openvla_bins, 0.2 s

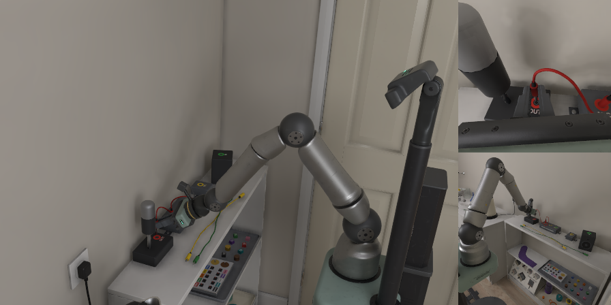R -231 236 1708, -85 38 35, 17 -43 88, 11. Camera 1069, 3 -90 -44

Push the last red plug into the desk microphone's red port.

128 128 128 128 128 128 1
